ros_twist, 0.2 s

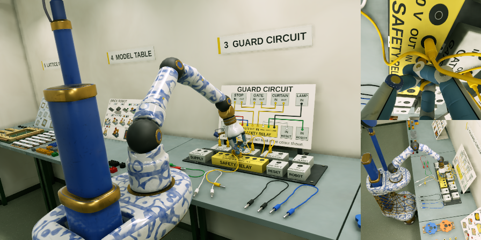R 617 -35 812, 10 -26 -96, 96 -24 17, 21, tips 0 11 131, 3 -22 133, 23 1 127. Base. Camera -553 -697 1322, 73 64 -24, 63 -77 -12

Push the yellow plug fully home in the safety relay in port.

twist: {linear: {x: 0.000, y: 0.000, z: 0.021}, angular: {x: 0.00, y: 0.00, z: 0.00}}
gripper: {position: 0.006}
thumb: {thumb_x: 0.000, thumb_y: 0.000, thumb_z: 0.000}
index: {index_x: 0.000, index_y: 0.000, index_z: 0.000}
middle: {middle_x: 0.000, middle_y: 0.000, middle_z: 0.000}
cmd_vel: {linear: {x: 0.000, y: 0.000}, angular: {z: 0.00}}
